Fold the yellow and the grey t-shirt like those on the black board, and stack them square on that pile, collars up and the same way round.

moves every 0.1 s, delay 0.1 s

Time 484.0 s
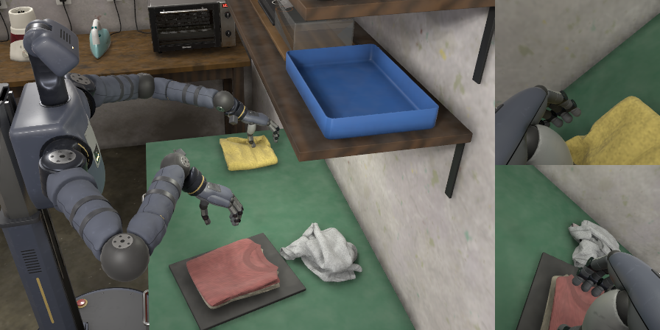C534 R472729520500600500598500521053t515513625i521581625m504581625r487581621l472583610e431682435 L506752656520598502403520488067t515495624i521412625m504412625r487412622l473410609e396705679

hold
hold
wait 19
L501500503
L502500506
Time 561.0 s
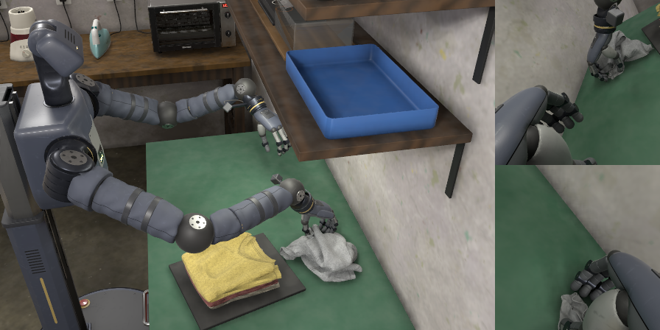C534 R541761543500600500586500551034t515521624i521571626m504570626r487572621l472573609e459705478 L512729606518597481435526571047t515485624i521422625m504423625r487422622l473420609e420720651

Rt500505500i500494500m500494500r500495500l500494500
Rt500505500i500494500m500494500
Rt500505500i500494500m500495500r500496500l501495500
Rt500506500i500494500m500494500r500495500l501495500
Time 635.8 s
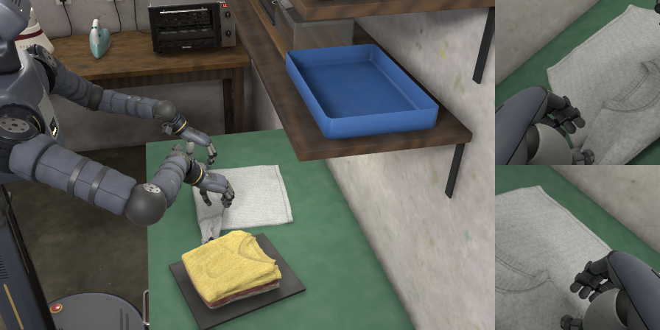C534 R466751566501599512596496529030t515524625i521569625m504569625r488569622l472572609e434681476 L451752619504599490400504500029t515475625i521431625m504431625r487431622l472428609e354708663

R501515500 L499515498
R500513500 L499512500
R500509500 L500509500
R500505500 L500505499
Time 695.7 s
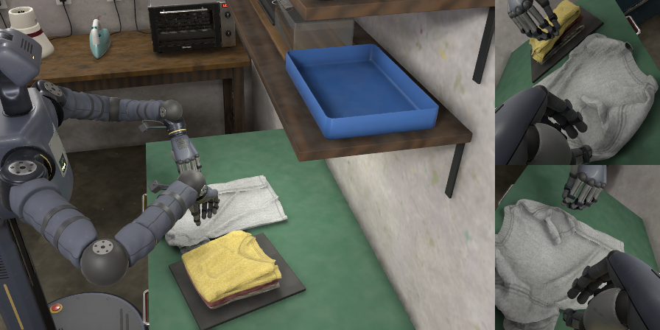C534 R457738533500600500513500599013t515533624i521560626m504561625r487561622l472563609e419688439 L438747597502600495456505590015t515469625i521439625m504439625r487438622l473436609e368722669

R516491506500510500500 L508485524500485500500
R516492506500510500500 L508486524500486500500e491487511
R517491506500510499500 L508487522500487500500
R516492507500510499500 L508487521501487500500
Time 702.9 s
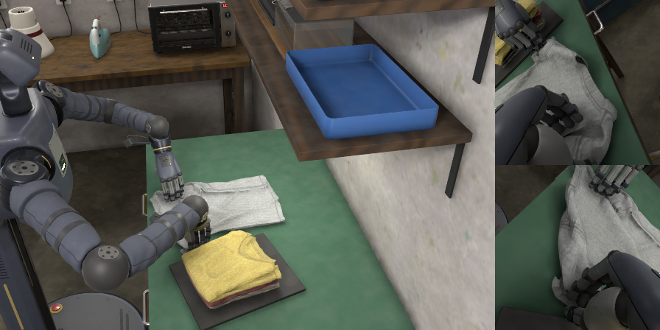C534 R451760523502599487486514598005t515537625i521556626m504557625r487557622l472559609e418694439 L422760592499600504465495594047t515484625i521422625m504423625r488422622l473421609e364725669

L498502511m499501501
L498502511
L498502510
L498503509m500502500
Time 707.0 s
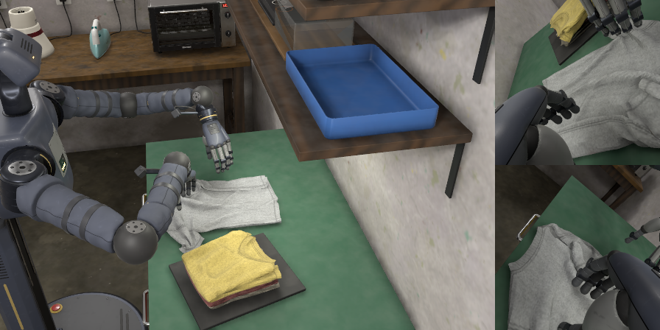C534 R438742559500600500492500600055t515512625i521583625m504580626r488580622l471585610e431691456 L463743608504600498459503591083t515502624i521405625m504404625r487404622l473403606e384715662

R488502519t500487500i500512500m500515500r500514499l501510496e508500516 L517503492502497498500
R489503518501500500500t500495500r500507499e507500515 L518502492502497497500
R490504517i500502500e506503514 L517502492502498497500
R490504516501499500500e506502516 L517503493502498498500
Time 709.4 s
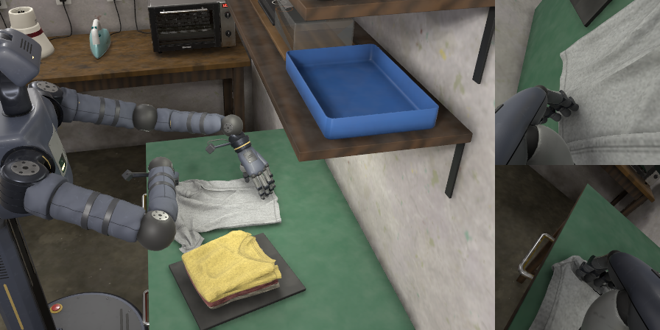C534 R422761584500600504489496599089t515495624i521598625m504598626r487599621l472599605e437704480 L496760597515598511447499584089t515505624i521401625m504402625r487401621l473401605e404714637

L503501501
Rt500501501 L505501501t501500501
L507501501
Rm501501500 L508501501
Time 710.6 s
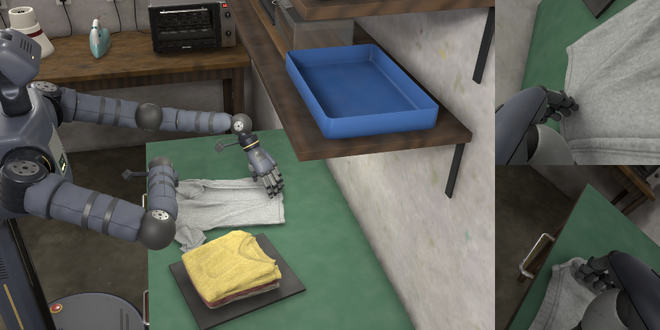C534 R422760584500600503489497599083t515497626i521594626m504597625r487593621l473594607e437704481 L504760598515598511447499585088t515504625i521401625m504402625r487401621l473401605e409710629

L506501501
Rt501507501r500499500 L505501501
Rt501504500i500501500r500498500l500499501 L504501501
Rt501501500i500502500
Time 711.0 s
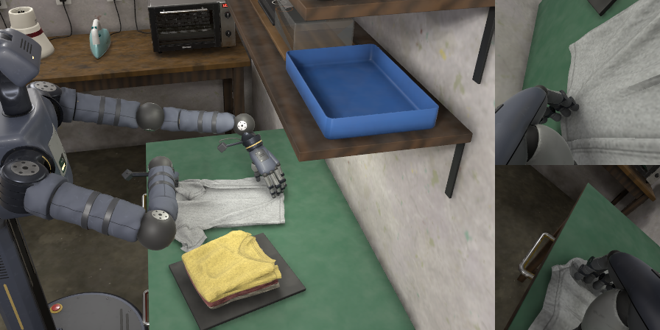C534 R422760584500600503489497599078t514500626i521591626m504596625r487592621l473594607e437704480 L506760599515598511447499585088t515504625i521402625m504402625r487401621l473401605e411707625

Rt501500499i500503499
R500503500t501499500m499500500 Lt499500499
hold
R500502499m500499500r500499500l499500500
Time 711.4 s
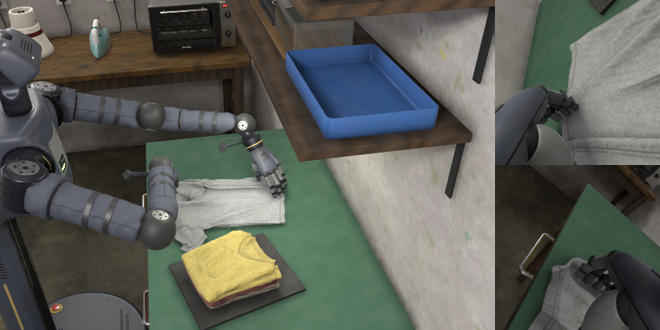C534 R422761584500600503489497599081t514498625i521594626m504595625r488591621l473591608e437704481 L506760599515598511447499585088t515504624i521401625m504401625r487401621l473401605e411707624

R500498499t501499500i500502500m500501500r500502500l499503499 Lt500501500i500501500
R500493499t501496499i500504500m500504500r500507500l499507497
R501487500t500494499i500506500m500506500r500509500l500507497e503489499
R501483501r500508500l500507497e503488500
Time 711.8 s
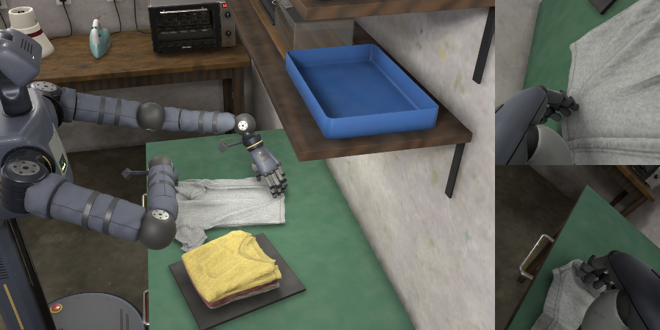C534 R422759584500600503489497599086t515496625i521598625m504598625r487595622l472594607e437704480 L506760599515598511447499585089t515505624i521402625m504401625r487401621l473401605e411707624

R502485501t500497500l500506497e502491500
R504488502500499500500
R508490504499499500500 L500501500
R512490507l499502499 Li499501501
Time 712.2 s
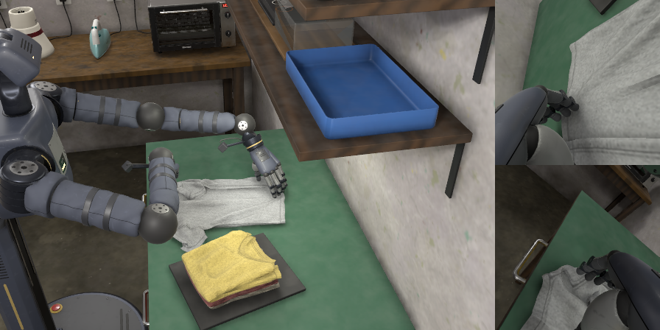C534 R423752584500600503488497599094t515492624i521601625m504601625r487601622l473599605e438699480 L506760599515598511447499585089t515505624i521402625m504401625r487401621l473401605e411707624

R515491510498499500500
R517493511
R518495511499499500500
R518497511
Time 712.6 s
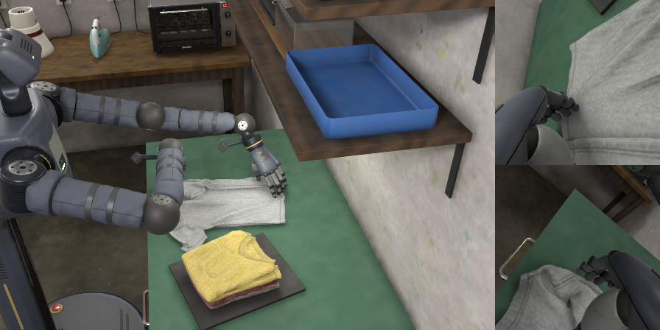C534 R430749589500600501487499599094t515492624i521601625m504601625r487601622l472599605e440696485 L506760599515598511447499585089t515505624i521402626m504401625r487401621l473401605e411707624

R517500510499500500500
R514503509 Li499500499
R513505508
R511506507
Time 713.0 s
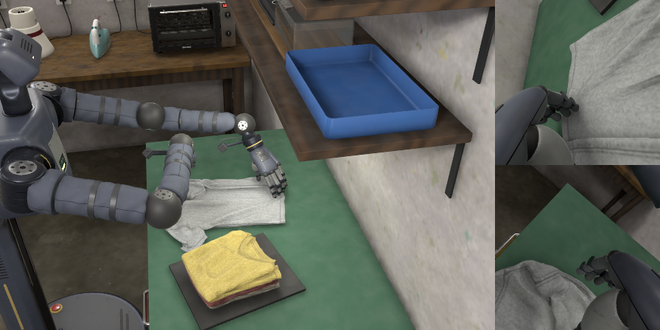C534 R437749593500600500487500599094t515492624i521601625m504601625r487601622l472599605e440696490 L506760599515598511447499585089t515505624i521402625m504401625r487401621l473401605e411707624

R508506505
R505504503
R503502502 Li500500501
Lt501499501
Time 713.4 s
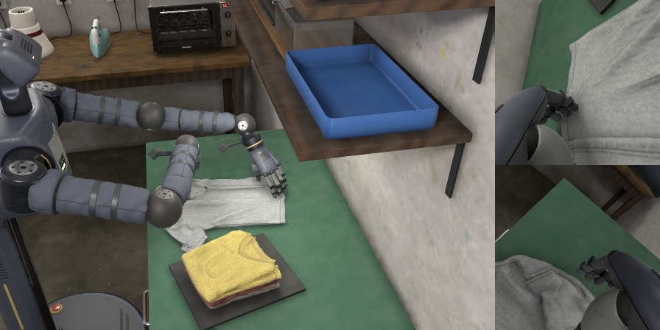C534 R440751595500600500487500599094t515492624i521601625m504601625r487601622l472599605e440698493 L506761599515598511447499585089t515505624i520401625m504401625r487401621l473401605e411707624

Li501500500
hold
Rt500504500i500496500m500496500r500496500l500496502
Rt500511500i500488500m500488500r500488500l500489504
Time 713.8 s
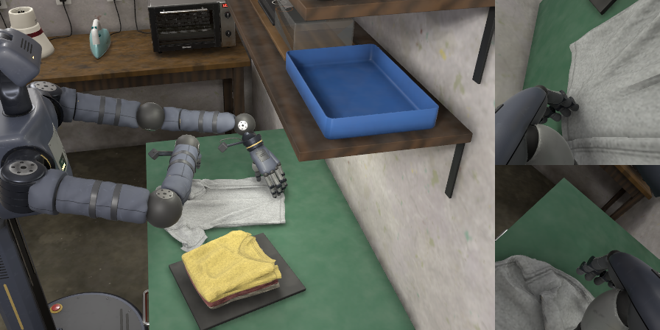C534 R440751595500600500487500599093t515492624i521601625m504601625r487601622l472599605e440698493 L506760599515598511447499585088t515504625i521401625m504401625r487401621l473401605e411707624

Rt500511500i500489500m500488500r500488500l500489504
Rt500510500i500489500m500488500r500488500l500491502 Lt500501500
Rt500511500i500489500m500488500r500488500l500487501
Rt500511500i500489500m500488500r500488500l500488500 Li500501500
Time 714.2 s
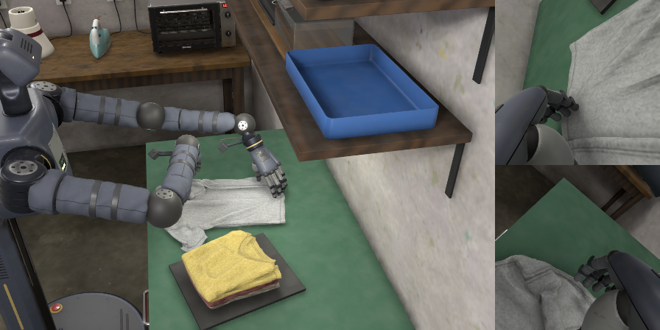C534 R440751595500600500487500599066t515505625i521587626m504586625r487587622l472586609e440698493 L506760599515598511447499584088t515505625i521401625m504401625r487401621l473401605e411707624

Rt500510500i500489500m500488500r500488500l500489500 Lt500500499
Rt500509500i500488500m500488500r500488500l500496500
R500501500t500510500i500494500m500495500r500495500l500495500
Rt500509500i500494500m500495500r500496500
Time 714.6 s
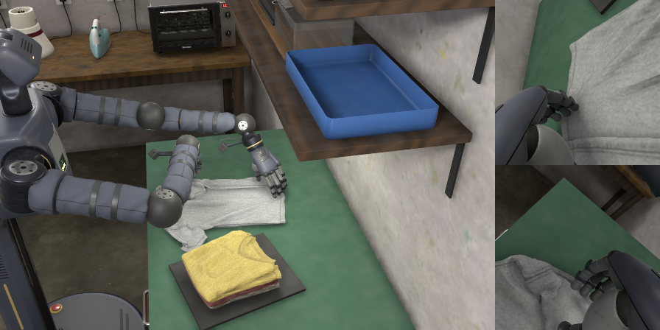C534 R440751595500600500487500599038t515518625i521572626m504571625r487571622l472574610e440698493 L506760599515598511447499584089t515505624i521401625m504401625r487401621l473401605e411707624

Rt500503499i500496499r500498500
Rt500503500i500497500
Rt500506499i500497500 Li500501501
Rt501513497i500494499m500498499
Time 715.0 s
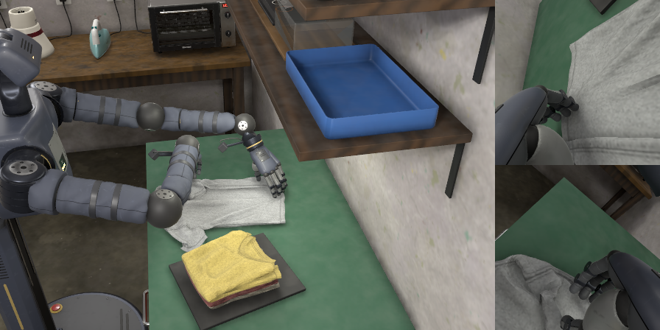C534 R440751595500600500487500599028t515524624i521567625m504568625r488569622l472571609e440698493 L506761599515598511447499584089t515505624i521401625m504401625r487401621l473401605e411707624

R501501500t499500500i500501500m501500500
Rt500496501 L500501500501500500500
R500501500
R500501500
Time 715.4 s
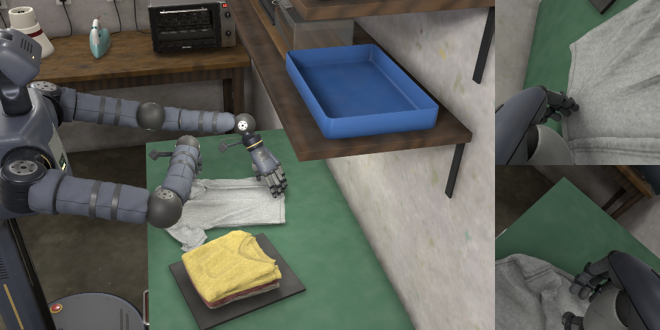C534 R440752595500600500487500599025t515527624i521567625m505568625r488568622l472571609e440698493 L506760599515598511447498585088t515505624i521402626m504401625r487401621l473401605e411707624

Rt500499500m499500500
R501501500
Li500500499
hold
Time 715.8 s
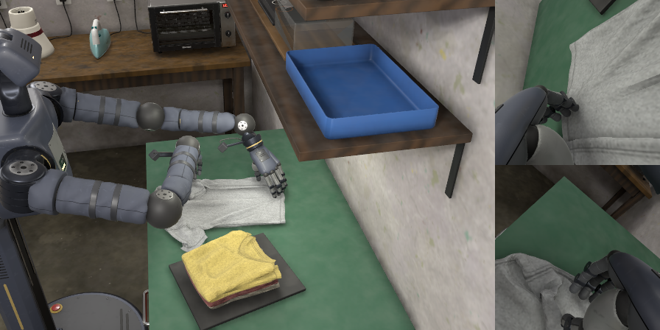C534 R440752595500600500487500599027t515526624i521568625m504568625r488568622l472571609e440698493 L506760599515598511447498585088t515505624i521402626m504401625r487401621l473401605e411707625

hold
hold
R501502496 Lt500500501i500500501
R503504492
R504506489
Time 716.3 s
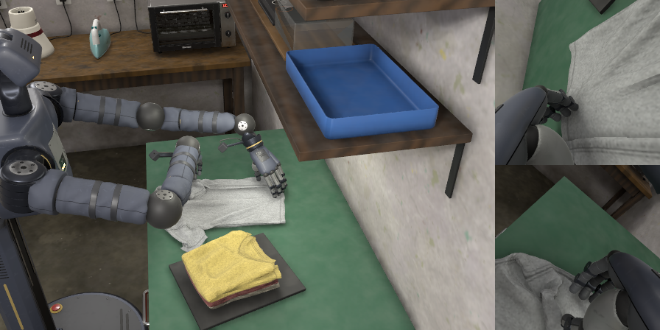C534 R440752595500600500487500599027t515526624i521568625m504568625r488568622l472571609e440698492 L506761599515598512447498585089t515505624i521401625m504401625r487401621l473401605e411707624

R504509488e499501489 Li501501500
R504511491 Li501500500m500501500r500502500l500502501
R502511495 Lt500495501i500502500m500502500r500505500l500504502
R501509497 Lt500490501i500504501m500503500
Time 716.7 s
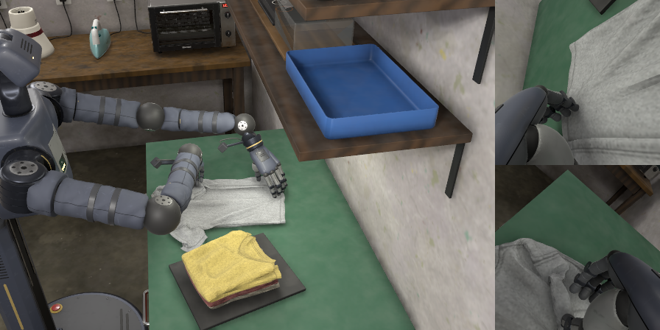C534 R442756590500600500487500599027t515526624i521568625m504568625r488568622l472571609e439700488 L506760599515598512447498585089t515505625i521402626m504402625r487401621l473402605e411707625

R500507499 Lt500488501i500505501m500503500
R500504500 Lt500492501r500502500
Lt500498500m500502500r500503500l500502501
Lt500502499i500503500
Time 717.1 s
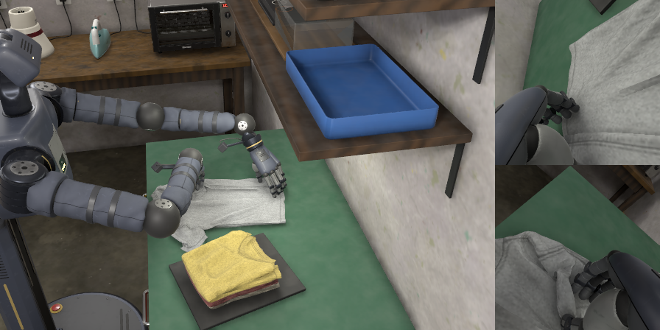C534 R442759589500600500487500599027t515526624i521568625m504568625r488568622l472571609e439701488 L506760599515598512447498585077t515496626i521403626m504405625r488406621l473405607e411707625

Lt500504499i500502500
Rt500504500i500495500m500496500r500496500l500495500 Li500501500r500501500
Rt500505500m500495500r500495500 Li500502500r500502500l500502501
Rt500505500i500494500m500495500r500495500l500495500 Lt501502500i500501500
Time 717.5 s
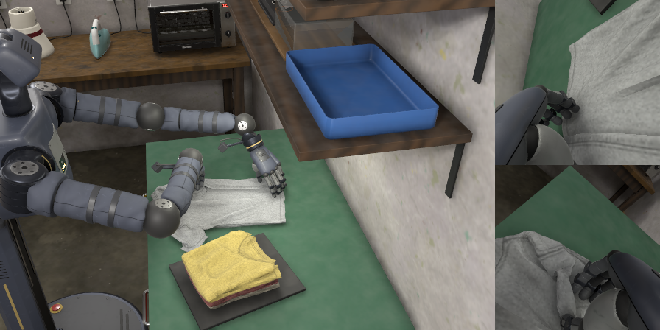C534 R442759589500600500487500599026t515526624i521567626m504567625r488568622l472570609e439701488 L506760599515598512447498585079t514499625i521404626m504406625r488409621l473407608e411707624

Rt500504500i500494500m500495500r500495500l500494500
Rt500504500i500494500m500495500r500495500l500494500
Rt500504500i500494500m500495500r500495500l500494500 Lt500501499
Rt500505500i500494500m500495500r500495500l501494500
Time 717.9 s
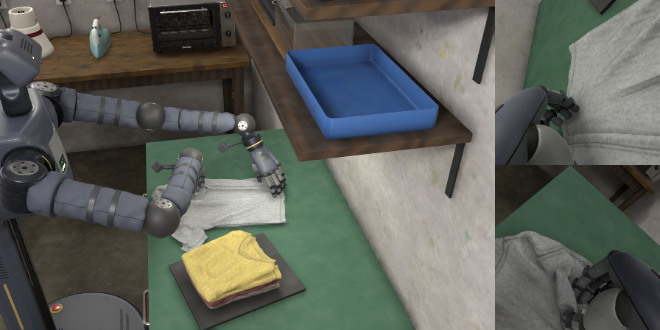C534 R442759589500600500487500599013t515532624i521559626m504560625r488561622l472562609e439701488 L506760599515598511447498585080t515500625i521404625m504406625r488410621l472409609e411707624

Rt500505500i500494500m500495500r500495500l501494500
Rt500505500i500493500m500494500r500495500l500494500 Li500502500m500501500r500501500
Rt500505500i500493499m500494500r500494500l500494500 Ll500501500
Rt500506499i500494498m500494499r500494500l500494500 Lt500499500
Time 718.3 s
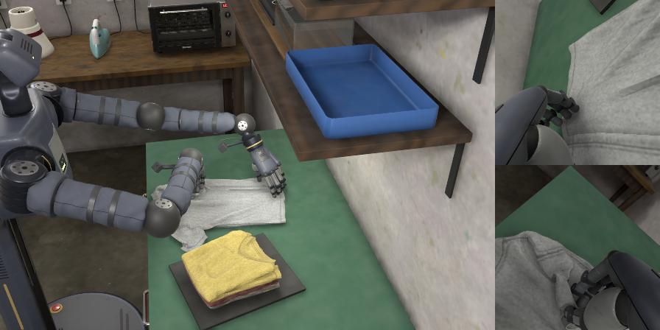C534 R442759589500600500487500599002t515537625i521553626m504554626r487555622l472555610e439701488 L506760599515598511447498585081t515501624i521404625m504406625r488410621l472409609e411707625

Rt500508499m500494499r500494500 Li500503500m500501500r500501500
Rt500508498i499495499m501497499
Rt501515495i499492497m501495497 Lm500501500r500502500l500501500
Rt501521492i498487495m501493496 Lt500499500i500503500m500502500
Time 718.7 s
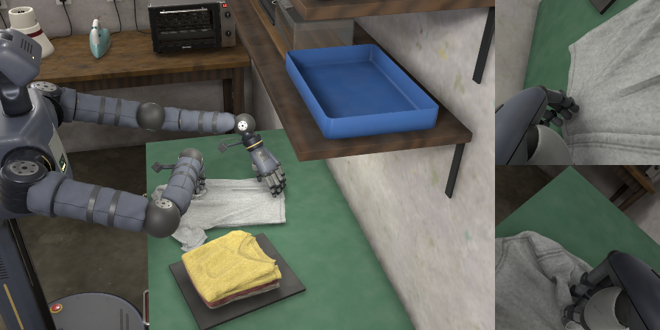C534 R442759589500600500487500599000t515537626i522552626m503551627r487548622l472549610e439701488 L506760599515598511447498585080t515500624i521404625m504407625r488412621l473410609e411707625

Rt502522491
Ri498488495
Rt502522492 Lt500499500i500503501r500501500l500501500
Lm500501500
Lt500499500
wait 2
Li500503500
hold
Lt500499500r500501500
Li500503500m500501500
R500500501 Ll500501500
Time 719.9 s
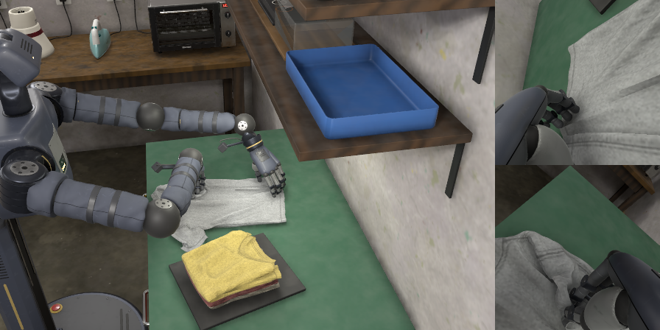C534 R442759589500600500487500599000t515537625i521550625m503551626r487547622l472549610e439701488 L506760599515598511447498585076t515498624i521406625m504409625r488414621l473412609e411707625

Lt500499500i500504500r500501500
hold
Lt500498500m500501500
Li500503501r500501500l500501500
Lm500501500
R500498499 Lm500501500r500501500
R500495498 Li500503500
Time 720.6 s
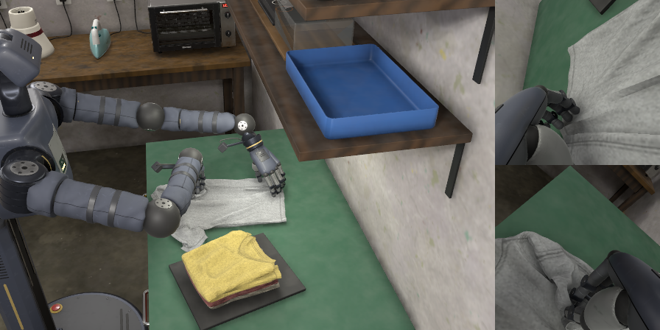C534 R442759589500600500487500599000t515537625i521550625m503551626r487547622l472549610e439701488 L506760599515598511447498585072t515497624i521408625m504411625r488416621l473414609e411707625

R500491497
R500490497
R500492496 Lt500499500i500503500m500501500r500501500l500501500
R500495494
